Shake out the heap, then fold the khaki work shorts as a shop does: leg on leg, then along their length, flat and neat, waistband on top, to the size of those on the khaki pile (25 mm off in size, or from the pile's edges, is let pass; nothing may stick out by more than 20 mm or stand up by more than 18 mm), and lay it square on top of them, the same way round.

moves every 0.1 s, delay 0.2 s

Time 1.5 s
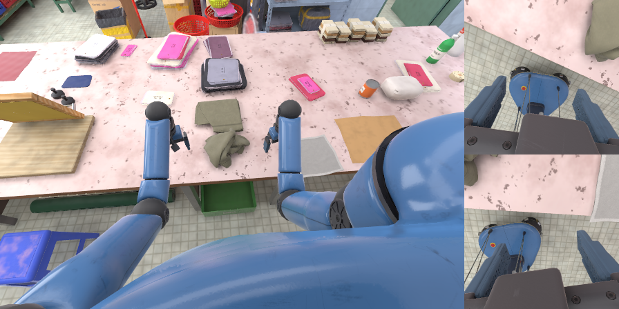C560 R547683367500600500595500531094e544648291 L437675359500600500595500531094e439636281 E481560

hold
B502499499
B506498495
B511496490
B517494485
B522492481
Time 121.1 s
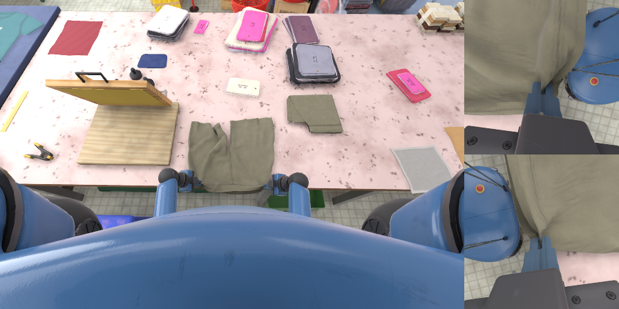C566 R539737308462592513509489599003e545649230 L455736314535593512501513401004e443650234 E500566

R500511487495501498500 L501511497498504502500
R500510488496501498500 L501511497498504502500
R501507491497501499500 L501509498498503502500
R501505494498501499500 L501506499
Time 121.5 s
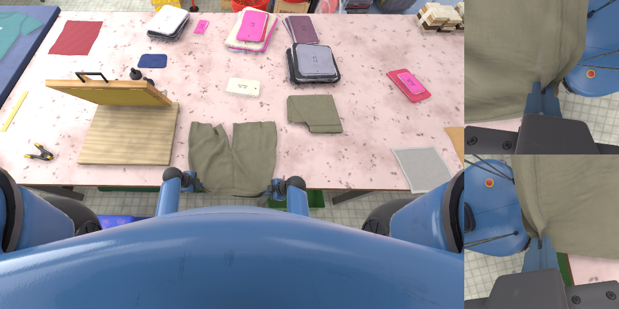C566 R539742302465593507510496599003e546649229 L455741313532595506494509401004e442650238 E500566

R500502497 L500503499500501501500
hold
hold
hold
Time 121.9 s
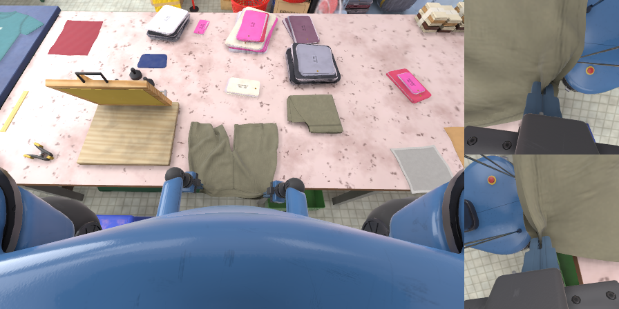C566 R539743301466594506511498599003e546649229 L455743313531595505492508401004e442650239 E500566

hold
R500500500500500500537 L500500500500500500538
hold
hold
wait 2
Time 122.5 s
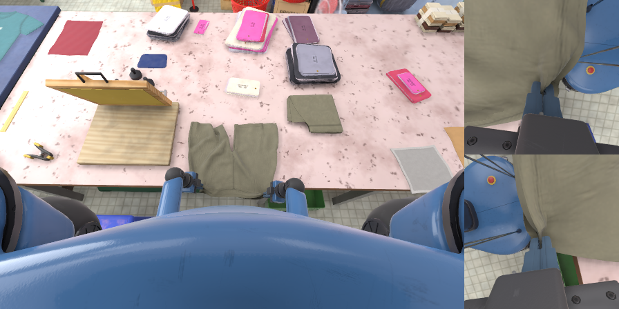C566 R539743301466594506511497599004e546649229 L455743313531595505492508401018e442650239 E500566

hold
hold
hold
hold
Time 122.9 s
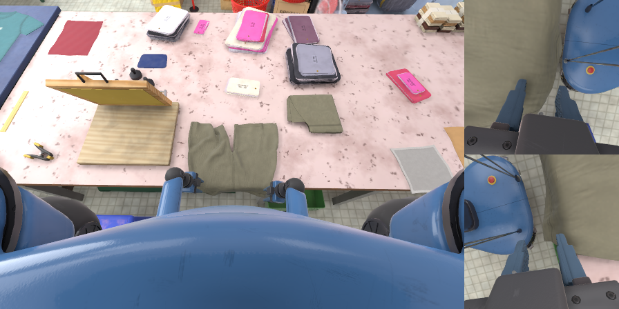C566 R539743301466594506511498599040e546649229 L455743313531595505492508401042e442650239 E500566

hold
L500499500
R502494500500501500500 L499494500500499500500
R503487500 L497487499500498500500
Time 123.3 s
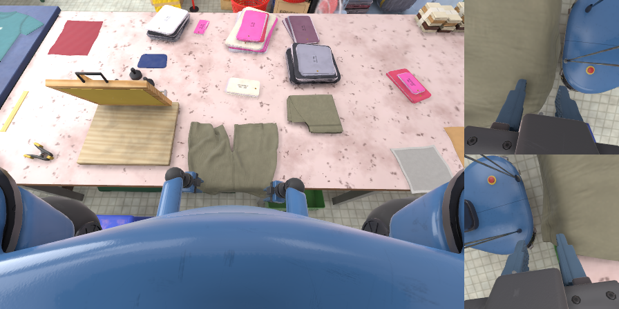C566 R539743301466594506511498599040e546649229 L455743313531595505492508401042e442650239 E500566

R505478500500502501500 L495479498500497499500
R507470501501503501500 L493471499500495499500
R506465502501504500500 L492466500500494500500
R503464501501506500500 L492464501500492500500
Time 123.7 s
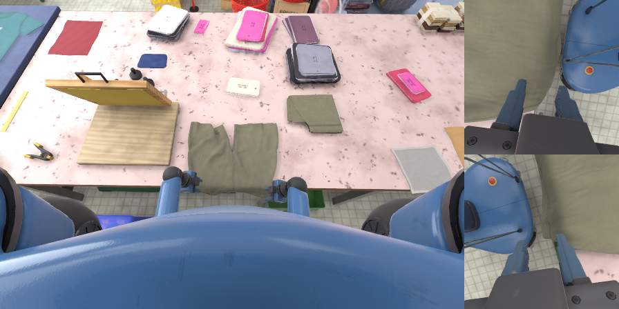C566 R540736301465594507513497599040e544648225 L454736312531595507496508400042e443650234 E500566

R501465503501507500500 L494466504501489500500
R499468506501508500500 L495469506501486500500
R497472509502509501500 L494472507501485499500
R496474512502510501500 L494474510501485499500
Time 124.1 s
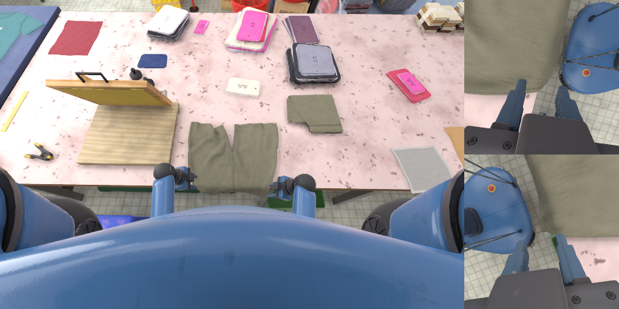C566 R542722302466594511521496598040e542647221 L451722314530595511508509401042e444649230 E500566

R495475515502510500500 L494475512501486500500
R494476517502510500500 L494476513501486500500
R493477519502509501500 L494477514501485500500
R492477521502509501500 L494478516502485500500
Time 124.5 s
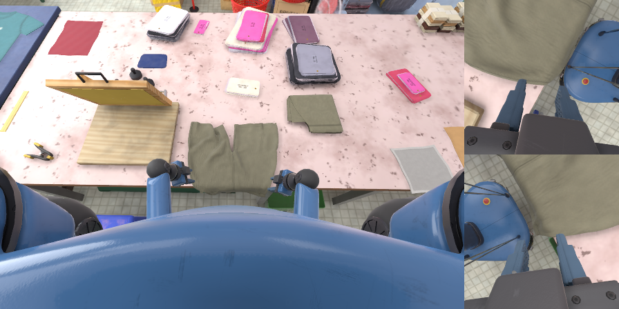C566 R540709308469593520537493593040e544646218 L448709318526594520533511406042e445649228 E500566

R492478522502509501500 L495478517502485500500
R492479522502510500500 L495479517501485500500
R492479522502510500500 L494479517501486500500
R492479522502509501500 L494479517501486500500
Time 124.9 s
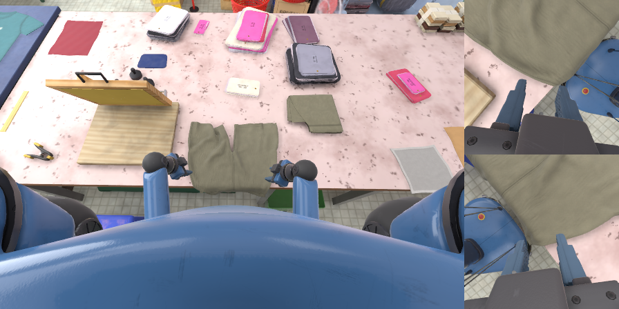C566 R537700316471592526548491587040e547647221 L446700324522594527551513415042e444649229 E500566

R492479521502509501500 L496478517501485499500
R492478520501510501500 L496478517501485499500
R492478520500510501500 L496478518501485498500
R492478520500510502500 L496479518501486497500
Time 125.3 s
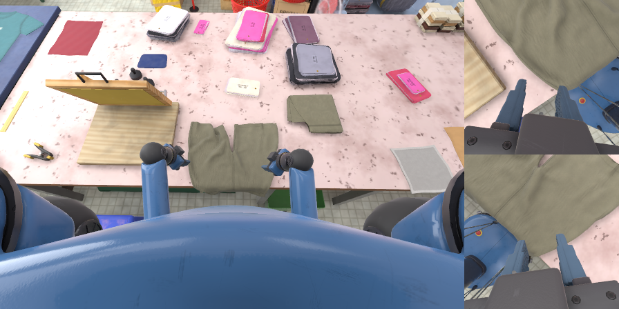C566 R533689327475591534563489577040e550649230 L443689333515593533571513431042e443650236 E500566

R491478519499509503500 L496479518501486497500
R491479519499509502500 L497478519501486497500
R491479520499510502500 L497478519500486497500
R490479520499510502500 L497479520500486497500
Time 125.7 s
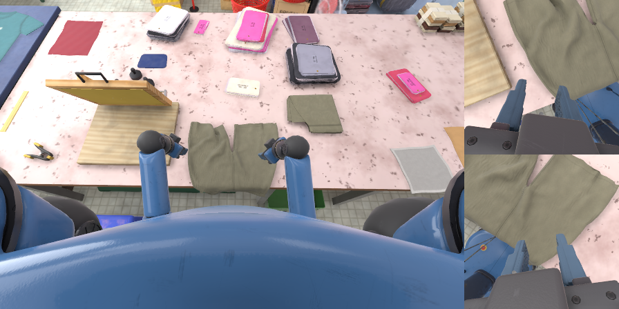C566 R529679336478591536574491567040e550651240 L442680341510592537585511449042e442651245 E500566

R489479521499510502500 L497479521501485497500
R489479521499510503500 L498479521501485496500
R489479521499510503500 L498480522501486496500
R489480521499510502500 L498480522501486497500
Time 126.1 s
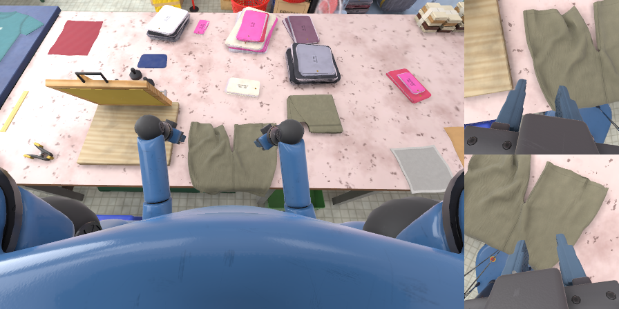C566 R525670345481590538584495554040e548651253 L440670350506591540595507470042e441651256 E500566

R489481520499509502500 L499482521500487497500
R490484518499508502500 L499484519500488497500
R493488514499506501500 L499487515501491498500
R495491510499504501500 L499491510501494499500
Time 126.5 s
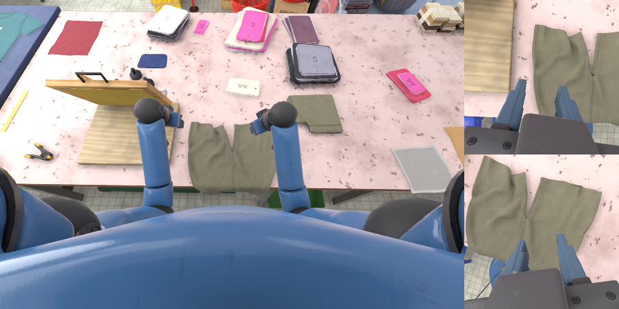C566 R520662354483591539591499542040e545649265 L440662360502591541600502490042e441649268 E500566

R497494505500502501500 L500495505500496499500
L500497502
hold
L500500499
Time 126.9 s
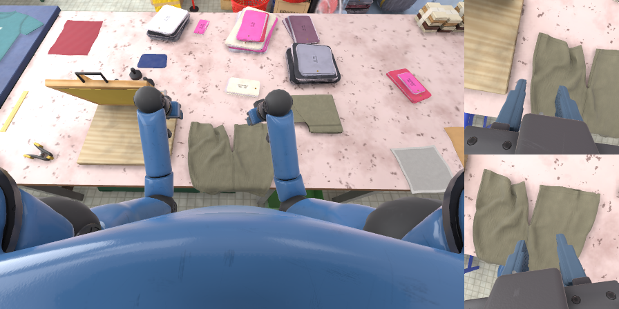C566 R518658358484591539593500537040e544648269 L440658364501591542600500499042e441648272 E500566

hold
hold
hold
R500503500 L500503500
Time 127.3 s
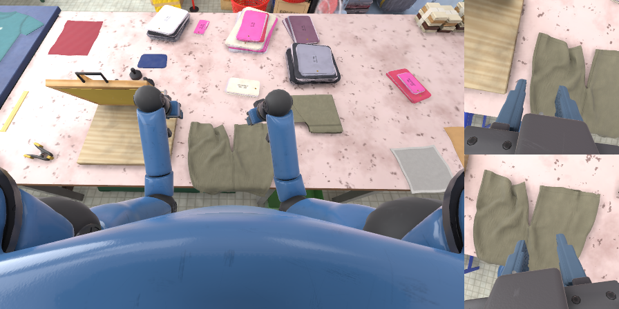C566 R518658358484591539593500537040e544648269 L440658364501591542600500499042e441648272 E500566

R500507500e500507500 L500507500e500508499
R500511499e499513501 L500511499e500514500
R500515500e499517501 L500515500e500518501
R500519501e500519500 L500519501e500519500
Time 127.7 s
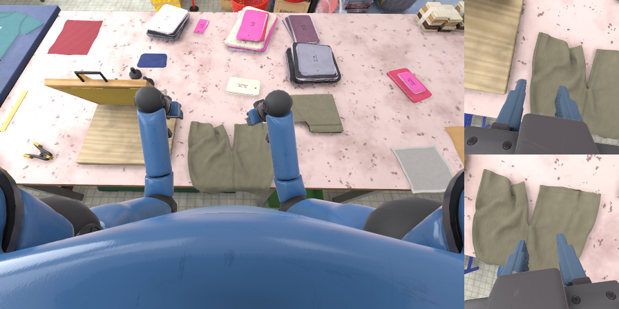C566 R518659358484591539593500537040e544648269 L440659364501591542600500499042e441648272 E500566

R500523500e500520499 L500523500e500521498
R500525499e500521498 L500524499e500521497
R500523499e500521499 L500523499e500521498
R500520500e500520500 L500520500e500521500
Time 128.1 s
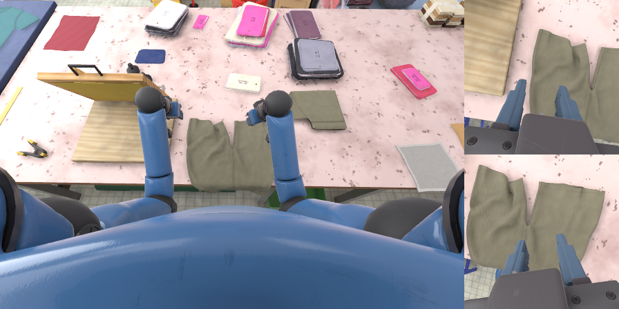C566 R518660358484591539593500537040e544648268 L440660363501591542600500499042e441648271 E500566

R500519500e500520501 L500519500e500520500
R500519500e500520501 L500519500e500520500
R500520500e500520500 L500520500e500520499
R500519500e500520500 L500519500e500520500
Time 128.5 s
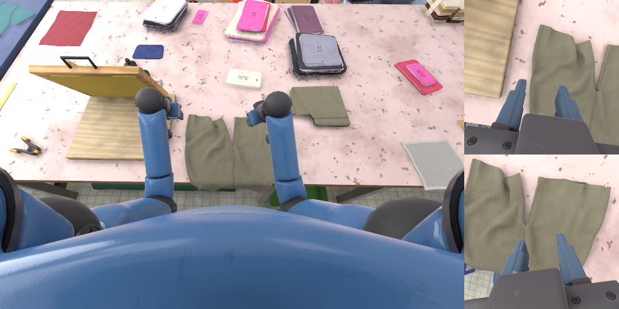C566 R518660358484591539593500537040e544648269 L440660364501591542600500499042e441648271 E500566

R500520500e500520500 L500520500e500520499
R500519500e500520501 L500519500e500520500
R500520500e500520500 L500520500e500520499
R500519500e500520500 L500519500e500520499
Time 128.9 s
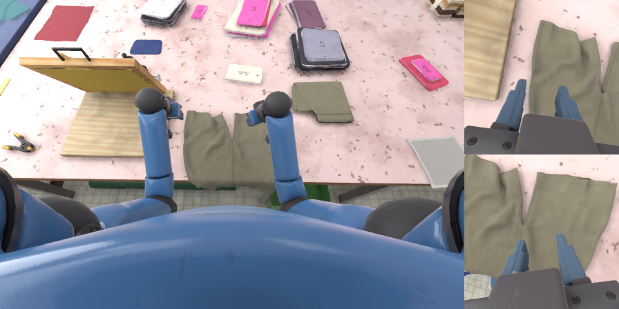C566 R518660358484591539593500537040e544648269 L440660364501591542600500499042e441648271 E500566

R500519499e500520500 L500519500e500520500
R500520499e500520500 L500519500e500520500
R500519500e500520501 L500519500e500520500
R500519500e500520501 L500519500e500520499
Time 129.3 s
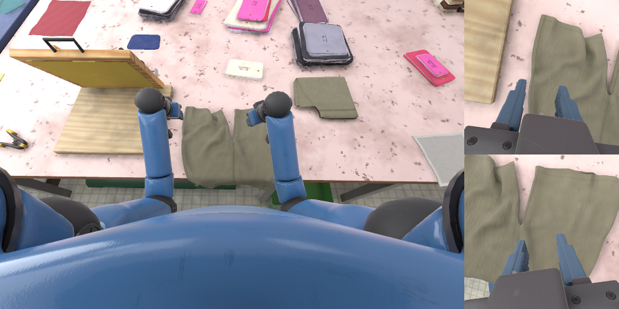C566 R518660358484591539593500537040e544648268 L440660364501591542600500499042e441648271 E500566

R500520500e500520500 L500520500e500520499
R500519500e500520501 L500519500e500520500
R500519500e500520501 L500519499e500520499
R500519500e500520500 L500519500e500520499
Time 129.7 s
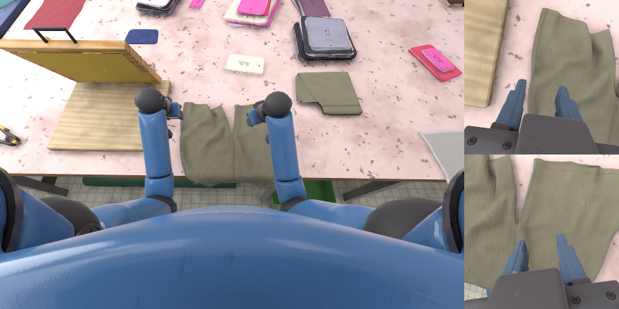C566 R518660358484591539593500537040e544648269 L440660364501591542600500499042e441648271 E500566

R500520499e500520500 L500519500e500520500
R500520500e500520500 L500520500e500520500
R500519500e500520501 L500520500e500520499
R500519500e500520501 L500520500e500520499
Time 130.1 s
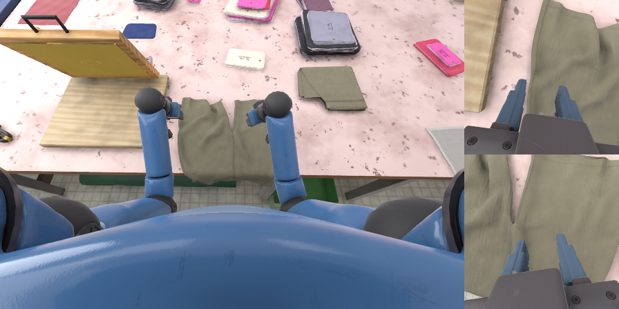C566 R518660358484591539593500537040e544648269 L440660364501591542600500499042e441648271 E500566

R500518500e500520501 L500518500e500520500
R500515500e499519503 L500514499e500519502
R500510500e499515503 L500509500e500515503
R500505499e499508502 L500505500e500508501
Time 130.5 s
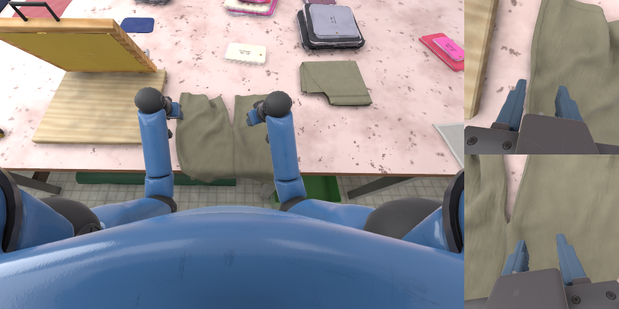C566 R518659358484591540593500537040e544648269 L440659364501591542600500499042e441648271 E500566

hold
hold
R496502504 L500502504
R491503509 L500503509
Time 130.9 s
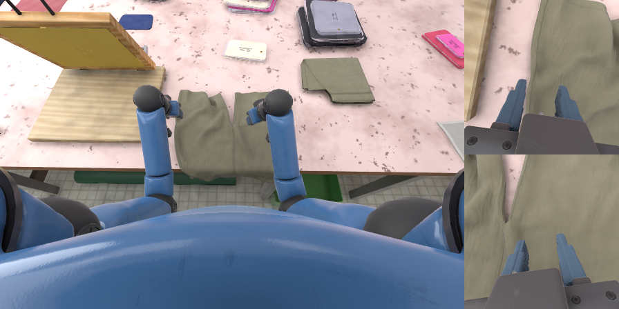C566 R518658358484591539593500537040e544648270 L440658364501591542600500499042e441648272 E500566

R487503515499501500500 L499503515
R483503520 L499504520
R478505524499500499500 L499505524499500500500
R475505527 L498505526
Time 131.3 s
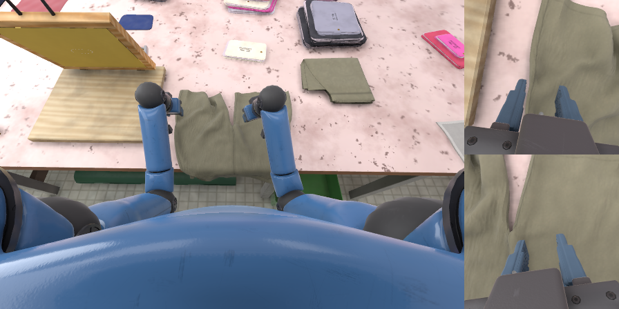C566 R513659364485591539593500536040e541646275 L439660370501591542600500499042e441647276 E500566

R474505528499500500500 L498505527499500501500
R475505528499500500500 L499505527
R475505528 L499504527499500500500
R475505528499500500500 L498504528
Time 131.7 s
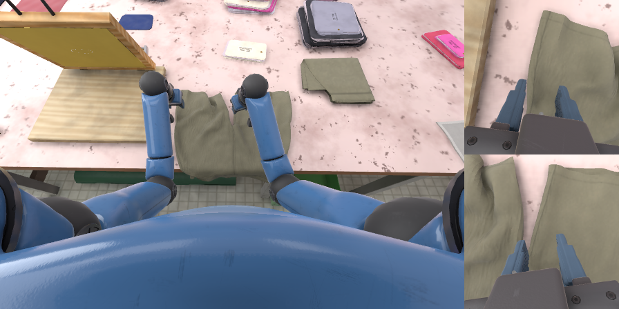C566 R503662375486592537593500536040e537642284 L439662380500592540600501499042e441644284 E500566

R474504528 L498505528499501500500
R475504527 L499505526
R478504525499500500500 L499504524499500500500
R481504521 L499503521
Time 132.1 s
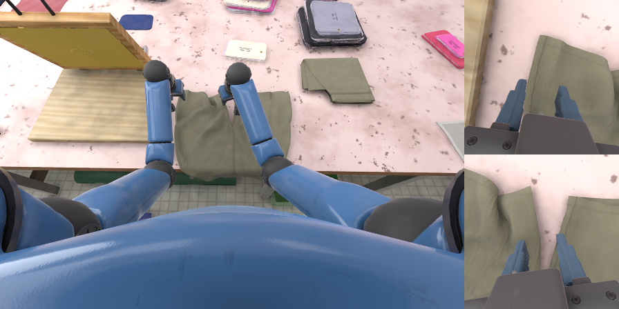C566 R490664389486592536593500536040e528633298 L438664394500592538600500498042e440637297 E500566

R485502516 L499502516
R490501510 L500502510
R495500505 L500500505
hold
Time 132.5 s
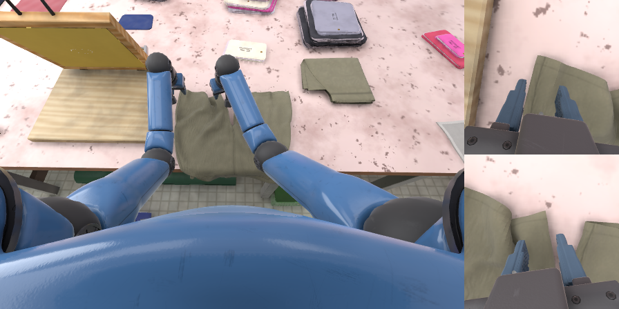C566 R484666396486593535593501536040e524627304 L438666401500593538600500499042e440634302 E500566

hold
hold
R500502501 L500502500
R500506502 L500505502
R499509503 L500509503
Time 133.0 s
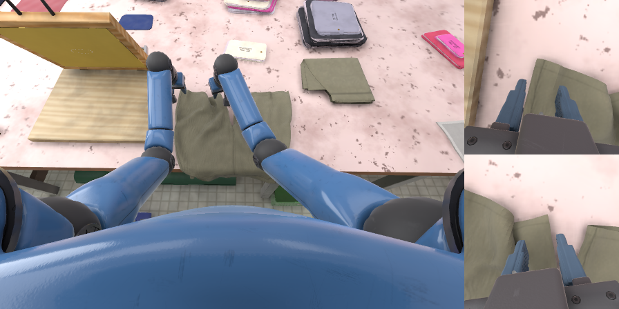C566 R483666397486593535593501536040e523625305 L438666402500593538600500499042e440633303 E500566

R498511504 L500512504
R498513505 L500514506
R498515505 L500515506
R498514505 L500514505
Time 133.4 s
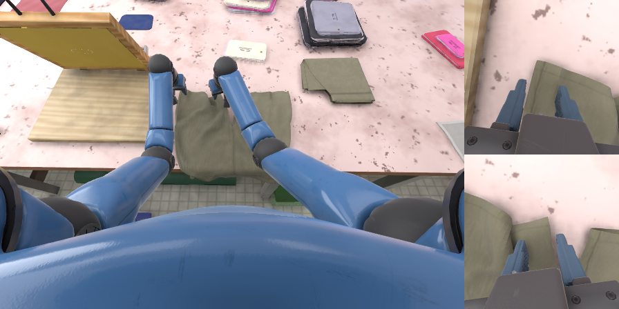C566 R483670399486593535593501536040e523624306 L438670404500593538600500499042e440632304 E500566

R498512504 L500512505
R499509503 L500508504
R499506502 L500506502
R500503501
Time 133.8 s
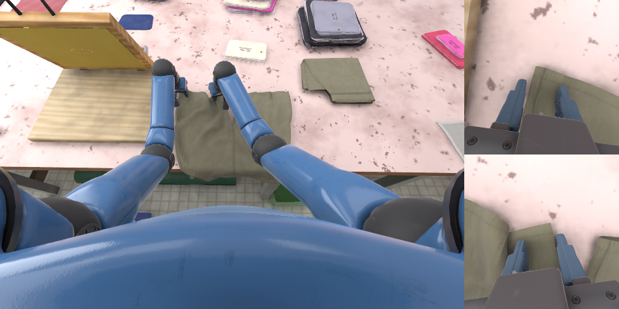C566 R482676401486593535593501536040e522623308 L438676406500593538600500499042e440631305 E500566

hold
L500502500
hold
R500502500500500499497 L500502500499500500497
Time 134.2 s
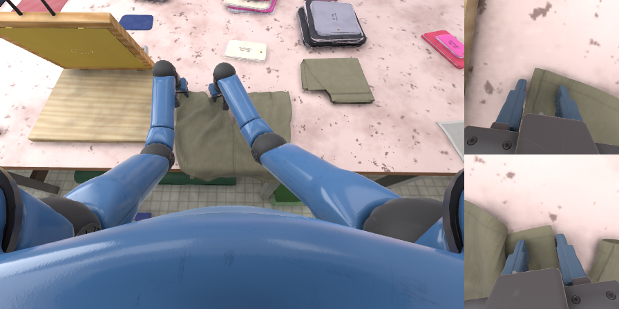C566 R482677402486593535593501536040e522622308 L438677407500592538600500499042e440631305 E500566

R500502500500500499496
hold
L500502500500500500496
R500502500500500500497
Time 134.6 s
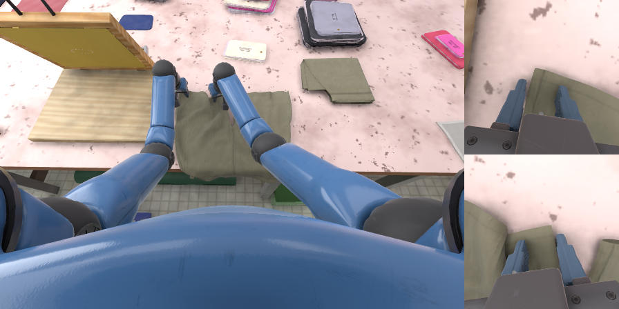C566 R482677402486593535593500536036e522622308 L438677407501593537600500499039e440631306 E500566

L500502500500500501497
R501502500500500499497
L499502500500500500497
R500502500499500500497
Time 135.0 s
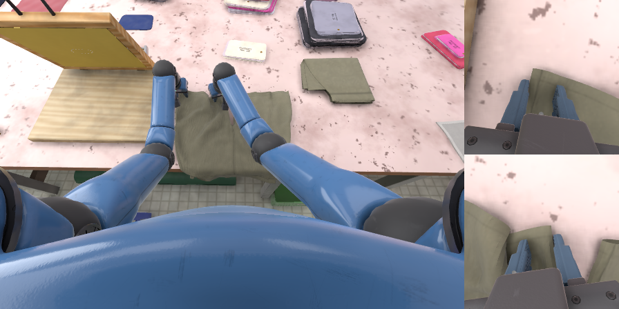C566 R481677402486593535593500536031e522622308 L438677407500593538600500498035e440631306 E500566

L499502500500500500497
R501502500500500500497
L500502500499500501497
R501502500500500499497
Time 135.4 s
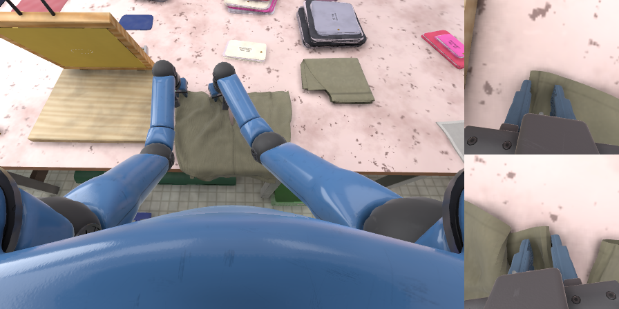C566 R481677402486593535593501536025e522622309 L438677407501592538600500498030e440631305 E500566

L499502500500500500497
R500502500500500500497
L499502499500500501497
R500502500500500500497
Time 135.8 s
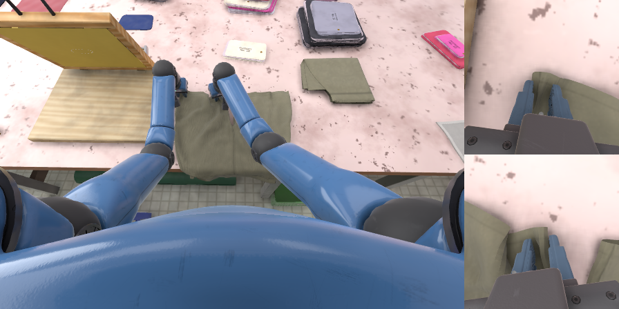C566 R481677402486593535593500536019e522622309 L438677407501593538600500498024e440631306 E500566

L500502500499500500497
R500502499500500499497
L499502500500500500497
R500502500499500500497
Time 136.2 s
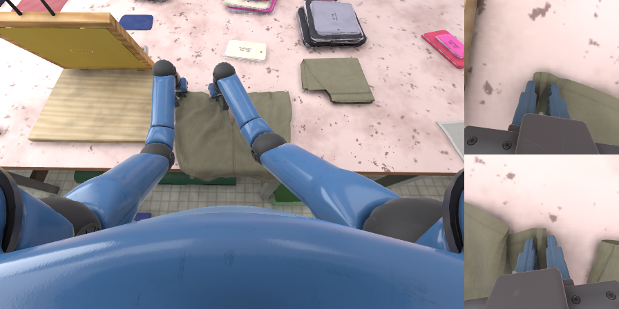C566 R482677402486593535593500536014e522622308 L438677407500593537600500498019e440631306 E500566

L500502500500500500497
L500502500
L499502499500500500497
hold
